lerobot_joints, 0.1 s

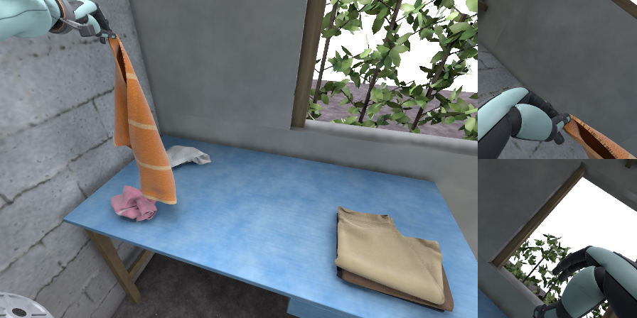R joints 29 62 -14 119 51 -43 52, 537 -234 1227, 62 35 -70, 69 19 70, 47, tips 13 9 105, 18 69 105, 3 69 105. L joints 26 117 -11 90 85 -42 53, 490 578 1434, 60 23 -77, -72 -28 -64, 0, tips 26 -47 99, 16 -46 106, 4 -31 98. Torso joints 366. Base. Head 26 34. Camera 84 39 1514, 73 36 -58, 43 -90 -1
{"right_j1.pos": 29.1, "right_j2.pos": 62.2, "right_j3.pos": -14.4, "right_j4.pos": 118.9, "right_j5.pos": 50.6, "right_j6.pos": -43.1, "right_j7.pos": 51.7, "right_grip.pos": 58, "right_thumb_x.pos": 12.6, "right_thumb_y.pos": 9.5, "right_thumb_z.pos": 104.5, "right_index_x.pos": 17.8, "right_index_y.pos": 68.7, "right_index_z.pos": 105.0, "right_middle_x.pos": 3.3, "right_middle_y.pos": 69.0, "right_middle_z.pos": 105.1, "left_j1.pos": 25.9, "left_j2.pos": 117.1, "left_j3.pos": -10.9, "left_j4.pos": 89.9, "left_j5.pos": 85.2, "left_j6.pos": -41.6, "left_j7.pos": 53.2, "left_grip.pos": 0, "left_thumb_x.pos": 25.9, "left_thumb_y.pos": -47.2, "left_thumb_z.pos": 98.9, "left_index_x.pos": 16.5, "left_index_y.pos": -45.7, "left_index_z.pos": 105.5, "left_middle_x.pos": 4.2, "left_middle_y.pos": -31.2, "left_middle_z.pos": 98.5, "t1.pos": 366.4, "forward.pos": 0.0, "left.pos": 0.0, "turn_left.pos": 0.0, "pan.pos": 25.8, "tilt.pos": 34.4}

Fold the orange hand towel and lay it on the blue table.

{"right_j1.pos": 29.2, "right_j2.pos": 62.2, "right_j3.pos": -14.5, "right_j4.pos": 118.8, "right_j5.pos": 50.6, "right_j6.pos": -43.2, "right_j7.pos": 51.7, "right_grip.pos": 58, "right_thumb_x.pos": 12.2, "right_thumb_y.pos": 9.1, "right_thumb_z.pos": 104.4, "right_index_x.pos": 17.8, "right_index_y.pos": 68.9, "right_index_z.pos": 104.8, "right_middle_x.pos": 3.3, "right_middle_y.pos": 69.1, "right_middle_z.pos": 105.0, "left_j1.pos": 25.2, "left_j2.pos": 107.9, "left_j3.pos": -5.3, "left_j4.pos": 89.6, "left_j5.pos": 81.1, "left_j6.pos": -47.3, "left_j7.pos": 51.5, "left_grip.pos": 0, "left_thumb_x.pos": 19.7, "left_thumb_y.pos": -72.0, "left_thumb_z.pos": 80.4, "left_index_x.pos": 15.5, "left_index_y.pos": -17.4, "left_index_z.pos": 88.2, "left_middle_x.pos": 4.2, "left_middle_y.pos": -31.1, "left_middle_z.pos": 98.5, "t1.pos": 366.3, "forward.pos": -0.1, "left.pos": 0.1, "turn_left.pos": 0.0, "pan.pos": 25.6, "tilt.pos": 34.3}
